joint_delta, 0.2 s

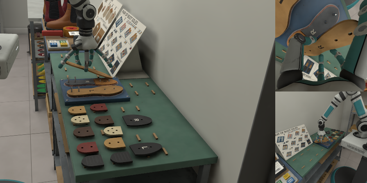R joints -27 22 122 1 35 -68, 449 200 89, 0 1 -100, -8 100 1, 57, tips 0 -34 147, 113 -37 128, 22 30 148, -23 31 147, -112 -37 129. Torso joints 719. Base. Camera 393 -1233 641, 19 89 -42, 98 -18 8

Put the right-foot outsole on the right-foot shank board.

R535497512493493470485t500512497i499500500m502499500r500500500l500500500 B500500500
